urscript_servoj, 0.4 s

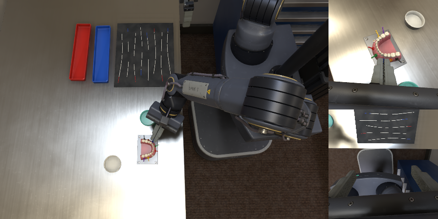R joints -53 7 -23 91 -15 93 30, 355 -131 292, 0 0 -100, 0 -100 0, 110. L joints -20 37 2 116 -82 59 -40, 477 193 40, 42 50 -75, 82 -57 8, 1. Torso joints 473. Camera 461 345 860, -3 -29 -96, -99 10 0
servoj([-0.9243, 0.1165, -0.4066, 1.5900, -0.2579, 1.6204, 0.5257]) # right
rq_move(0) # right
servoj([-0.3428, 0.6467, 0.0351, 2.0258, -1.4318, 1.0230, -0.6994]) # left
rq_move(252) # left
set_torso([0.473])

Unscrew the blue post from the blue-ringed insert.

servoj([-0.9248, 0.1151, -0.4063, 1.5912, -0.2584, 1.6203, 0.5265]) # right
servoj([-0.3870, 0.6436, -0.0108, 2.0331, -1.4223, 1.0028, 0.2067]) # left
rq_move(255) # left
